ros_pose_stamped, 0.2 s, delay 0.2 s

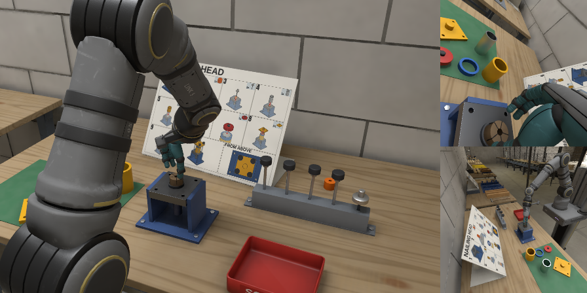R 495 112 143, 0 0 -100, 62 78 0, 42, tips 13 12 104, 20 67 105, 6 67 105. Base. Camera -174 -268 605, 82 33 -47, 38 -92 0
pose: {position: {x: 0.4945, y: 0.1116, z: 0.1431}, orientation: {x: 0.330, y: 0.944, z: -0.002, w: 0.002}}
gripper: {position: 0.0421}
thumb: {thumb_x: 0.0129, thumb_y: 0.0123, thumb_z: 0.1045}
index: {index_x: 0.0204, index_y: 0.0670, index_z: 0.1052}
middle: {middle_x: 0.0056, middle_y: 0.0669, middle_z: 0.1053}
base: {forward: 0.0000, left: 0.0000, turn_left: 0.000}

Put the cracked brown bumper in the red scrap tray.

pose: {position: {x: 0.4952, y: 0.1114, z: 0.1346}, orientation: {x: 0.329, y: 0.944, z: 0.001, w: 0.000}}
gripper: {position: 0.0358}
thumb: {thumb_x: 0.0129, thumb_y: 0.0163, thumb_z: 0.1045}
index: {index_x: 0.0204, index_y: 0.0630, index_z: 0.1052}
middle: {middle_x: 0.0056, middle_y: 0.0629, middle_z: 0.1053}
